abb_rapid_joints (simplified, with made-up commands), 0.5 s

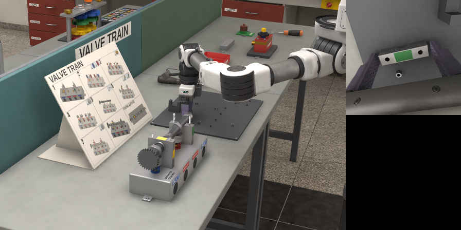R joints -56 85 95 112 -83 -87 115, 697 -4 890, 0 -1 -100, 15 -99 1, 82. Torso joints 689. Base. Camera 146 1753 1671, 30 -87 -39, -94 -34 3
MoveAbsJ [-56.2,84.6,94.9,112.2,-83.4,-86.9,114.8], v10, fine, tool0;
g_MoveTo 81.6;
Set_torso [689.4];
Set_base [0.0,0.0,0.0];

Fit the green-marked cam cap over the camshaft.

MoveAbsJ [-56.2,84.6,94.9,112.2,-83.4,-87.0,114.8], v10, fine, tool0;
g_MoveTo 41.6;
Set_base [0.1,0.1,0.0];
